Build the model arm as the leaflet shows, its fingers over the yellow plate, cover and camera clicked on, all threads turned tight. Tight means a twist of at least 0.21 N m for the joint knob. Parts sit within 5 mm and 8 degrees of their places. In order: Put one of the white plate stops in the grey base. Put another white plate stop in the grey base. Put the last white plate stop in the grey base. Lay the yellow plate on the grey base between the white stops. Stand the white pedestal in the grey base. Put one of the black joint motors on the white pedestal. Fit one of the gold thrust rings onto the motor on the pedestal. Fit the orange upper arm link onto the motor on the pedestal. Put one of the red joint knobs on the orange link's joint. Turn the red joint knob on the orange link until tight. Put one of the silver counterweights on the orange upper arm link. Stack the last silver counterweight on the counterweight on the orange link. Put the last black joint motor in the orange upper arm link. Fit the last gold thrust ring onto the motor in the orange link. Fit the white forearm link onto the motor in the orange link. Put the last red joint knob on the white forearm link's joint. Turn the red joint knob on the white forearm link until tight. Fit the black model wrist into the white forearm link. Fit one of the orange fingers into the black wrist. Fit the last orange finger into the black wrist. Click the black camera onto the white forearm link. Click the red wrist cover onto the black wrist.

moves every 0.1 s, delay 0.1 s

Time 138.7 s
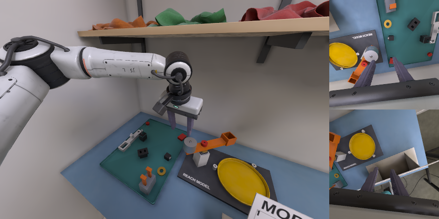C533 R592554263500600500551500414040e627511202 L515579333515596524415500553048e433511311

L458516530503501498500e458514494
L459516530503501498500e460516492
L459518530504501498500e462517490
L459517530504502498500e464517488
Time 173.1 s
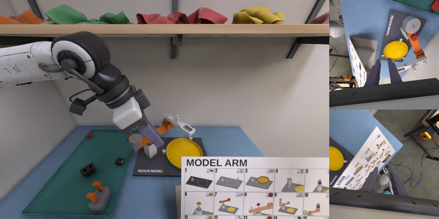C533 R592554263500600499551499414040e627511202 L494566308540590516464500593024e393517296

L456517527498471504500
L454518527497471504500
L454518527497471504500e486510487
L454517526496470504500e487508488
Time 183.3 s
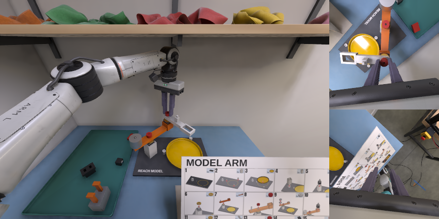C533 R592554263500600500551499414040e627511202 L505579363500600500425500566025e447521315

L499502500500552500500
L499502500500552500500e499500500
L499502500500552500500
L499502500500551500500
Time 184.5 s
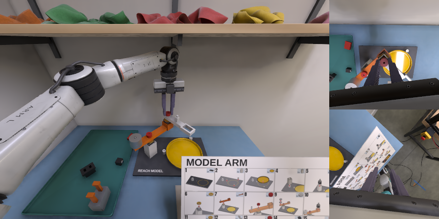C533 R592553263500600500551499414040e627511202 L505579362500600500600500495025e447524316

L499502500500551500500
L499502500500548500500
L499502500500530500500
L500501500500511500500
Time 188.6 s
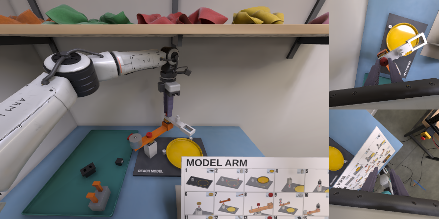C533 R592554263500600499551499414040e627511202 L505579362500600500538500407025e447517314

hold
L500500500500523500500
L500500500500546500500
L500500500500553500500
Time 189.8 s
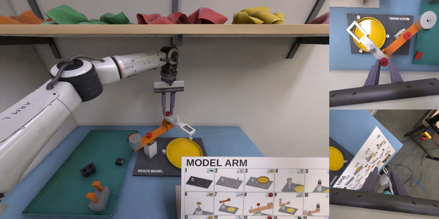C533 R592554263500600499551499414040e627511202 L505579363500600499400500495025e448520315

L500501499500554500500
L499501500500554499500
L499501500499554499500
L499501500499554500500
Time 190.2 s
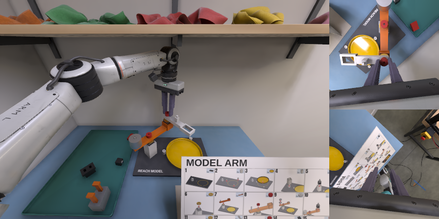C533 R592554263500600499551499414040e627511202 L505579362500600500436500577025e447521315

L499501500500554500500
L499501500500554500500
L499501500500553500500
L499501500499553500500
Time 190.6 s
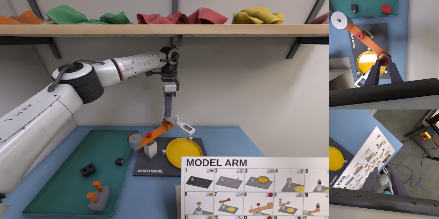C533 R592554263500600500551499414040e627511202 L505579362500600500504500600025e447522315

L499501500499554500500
L499501500499554500500
L499501500499554500500
L500501500499554500500
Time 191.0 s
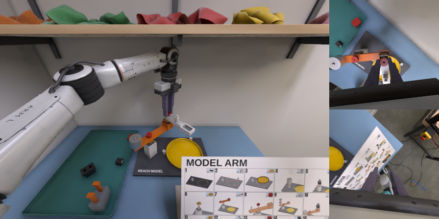C533 R592554263500600500551499414040e627511202 L505579362500600500576500565025e447524316

L500501500500554500500
L500501500500554499500
L500500500499553499512
L500500500500553500500
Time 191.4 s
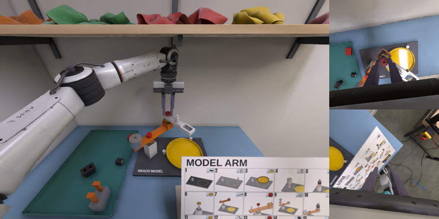C533 R592554263500600500551499414040e627511202 L504580362500600500599500487025e447525316

L501500500500550500500
L501500500500531499500
L501500500500511499500
hold
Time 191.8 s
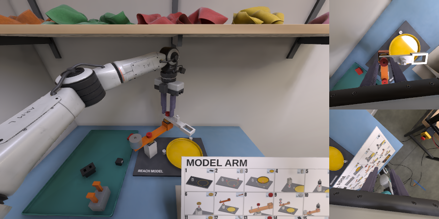C533 R592554263500600499551499414040e627511202 L505580362500600500575500434037e447525316

hold
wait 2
L500500500500477500500e501497500
L500500500500454500500
L500500500500446500500
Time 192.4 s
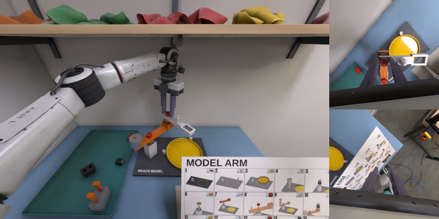C533 R592554263500600499551499414040e627511202 L505580362500600500584500446037e447525316

L500500500500446500500
L500500500500446500500
L500500500500446500500
L500500500500447500500
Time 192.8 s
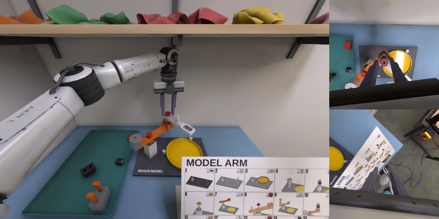C533 R592554263500600499551499414040e627511202 L505580362500600500597500526037e447524316

L500500500500447500500e500495499
L500500500500446500500
L500500500500446500500
L500500500500446500500
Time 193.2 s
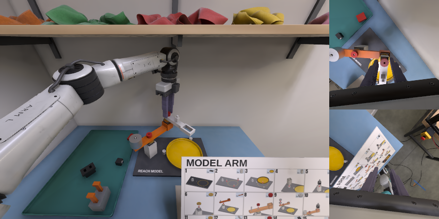C533 R592554263500600500551499414040e627511202 L505580362500600500546500589037e447523315

L500500500500446499500
L500500500500447499500
L499500500500447500500
L500500500500446501500
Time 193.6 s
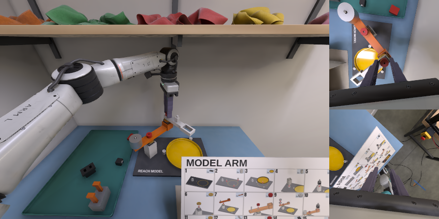C533 R592554263500600499551499414040e627511202 L505580362500600500466500594037e447522315

L500500500500446500500
L500500500500446500500
L500500500500446500500e501494498
L500500500500447500500
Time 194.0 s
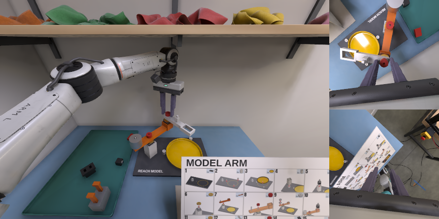C533 R592554263500600499551499414040e627511202 L504580362500600500407500538037e447522315

L500499500500447500500
L500500500500446500500
L500500500500446500500
L500500500500446500500
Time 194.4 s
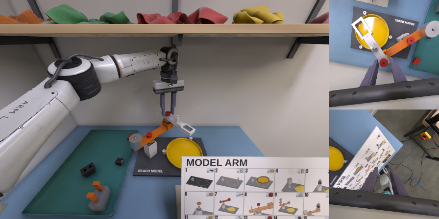C533 R592553263500600499551499414040e627511202 L505579362500600500414500448037e447519314

L500500500500446500500
L500500500500447500500
L500500500500447500482
L500500500499446500500
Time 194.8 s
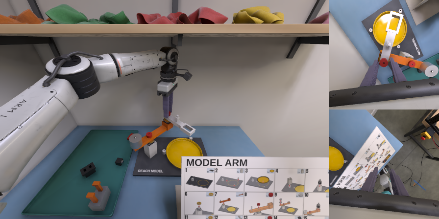C533 R592553263500600499551499414040e627511202 L505579362500600500470500405037e447518314

L500500500499450500500
L500500500500469501500
L500500500
L500500500500499500500
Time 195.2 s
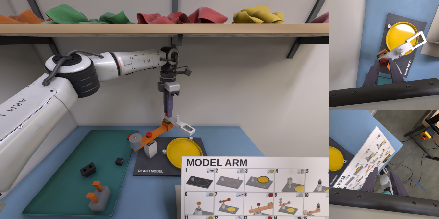C533 R592553263500600499551499414040e627511202 L505579362500600500538500407027e448517314

hold
L500500500500500500492
hold
hold
L500500500500523500500
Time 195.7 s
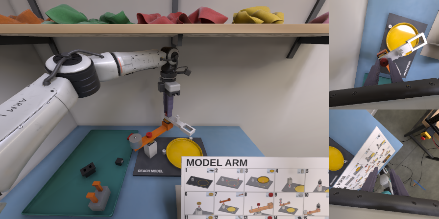C533 R592553263500600499551499414040e627511202 L505580362500600500538500407026e448517314

L500500500500546500500
L500500500500553500500
L500500500500554500500
L500500500500554499500
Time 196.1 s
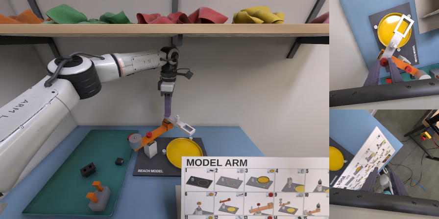C533 R592553263500600499551499414040e627511202 L505579362499600499463499407026e448519314

L500500500500554499500e498500500
L500500500501554500500
L500500500501554500500
L500501500500554500500
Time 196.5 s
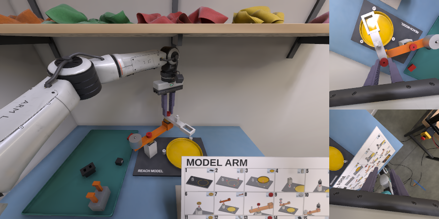C533 R592553263500600499551499414040e627511202 L505579362500600500411500455026e448519314

L500501500500553499500
L500501500500553499500
L500501500500554500500
L500501500500554500500
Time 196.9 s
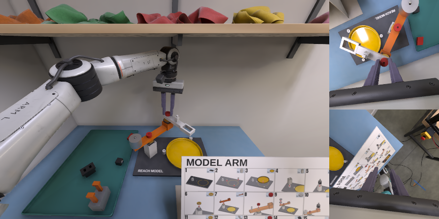C533 R592553263500600500551499414040e627511202 L505579362500600500411500545026e447521315

L500501500499554500500
L500500500499554500500
L500500500500554499500
L499500500500554499500
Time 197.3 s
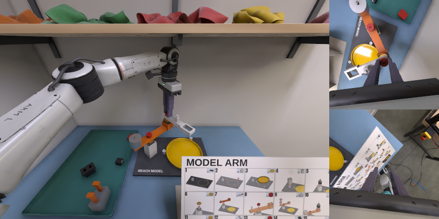C533 R592553263500600499551499414040e627511202 L505579362499600500463500593026e448522315

L499500500499554500500
L500501500499553500500
L500500499500553500500
L499500499500554500500
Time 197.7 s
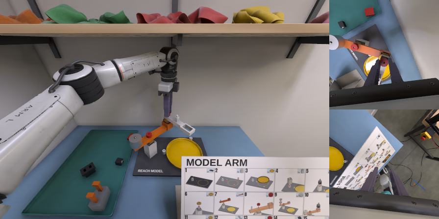C533 R592553263500600499551499414040e627511202 L505579362500600500552500585026e447524316

L499500500500554500500
L500501500500554500500e501497500
L500500500500554500500
L500500500500554500500
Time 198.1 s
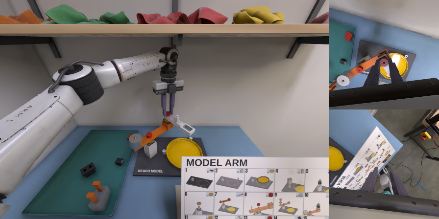C533 R592554263500600500551499414040e627511202 L505580362500600500596500528026e447524316

L500500501500554500511
L500500500500554500500
L500500500501550500500
L500500500500531500500
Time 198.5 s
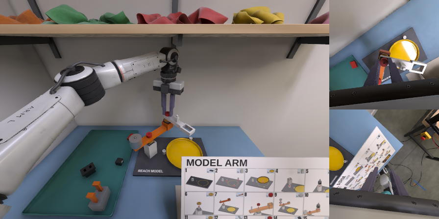C533 R592554263500600499551499414040e627511202 L504580362500600499586500449034e447524316

L500500500500510500500
L501500500
hold
hold
hold
